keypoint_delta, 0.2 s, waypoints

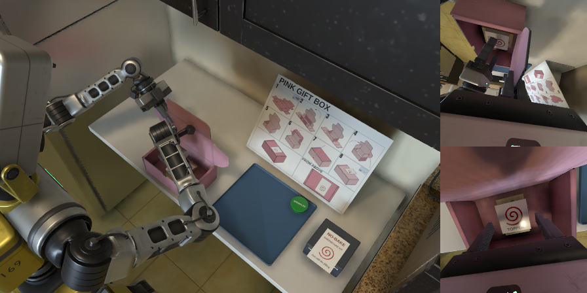R -146 1030 696, 13 98 16, 76 0 -65, 87. L -169 929 805, 55 70 -44, 65 -3 76, 3. Base. Camera 1904, 0 80 60, 100 0 0

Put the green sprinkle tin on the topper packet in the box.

R511468488499500500499500500 L500500500503500503497500496 B500500500
